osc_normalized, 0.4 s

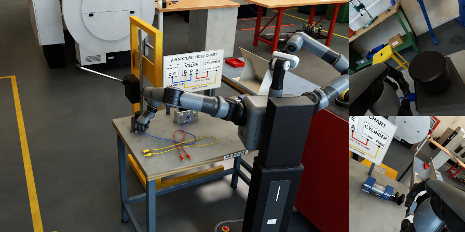R 403 -153 362, -2 4 -100, 100 7 -1, 12, tips 17 26 107, 26 67 109, 6 44 75, -13 40 67. L 355 631 32, 9 1 -100, 63 -77 5, 0, tips 16 -36 107, 25 -54 109, 6 -45 63, -14 -43 57. Base. Camera -1374 720 1070, 87 -14 -48, -14 -99 3

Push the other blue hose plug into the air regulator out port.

[0.000, 0.000, 0.000, 0.000, 0.000, 0.000, 0.74, 0.000, 0.000, 0.000, 0.000, 0.000, 0.000, 0.000, 0.000, 0.000, 0.000, 0.000, 0.000, 0.041, 0.011, -0.002, 0.000, 0.000, 0.000, 0.99, 0.004, -0.026, -0.009, -0.006, 0.031, -0.017, 0.000, 0.000, 0.000, 0.000, 0.000, 0.000, 0.000, 0.000, 0.000]
